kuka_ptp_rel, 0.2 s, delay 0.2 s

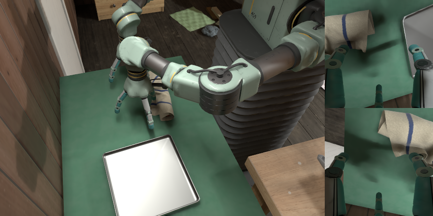R joints 82 18 -88 79 -135 107 127, 568 -81 58, 4 -3 -100, 16 99 -2, 142, tips 0 -82 146, 71 41 146, -70 41 147. L joints 85 23 -93 83 -133 109 131, 558 134 65, 1 11 -99, -27 96 10, 142, tips 0 82 147, 71 -41 146, -71 -41 147. Torso joints 375. Base. Camera 613 714 753, -14 -63 -76, -98 22 0

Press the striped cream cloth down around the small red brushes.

R: PTP_REL {A1 -0.69, A2 -0.08, A3 -0.37, A4 -0.32, A5 -0.59, A6 -0.66, A7 0.26}
L: PTP_REL {A1 -0.45, A2 -0.97, A3 -0.83, A4 -1.68, A5 -0.42, A6 -0.07, A7 -0.41}
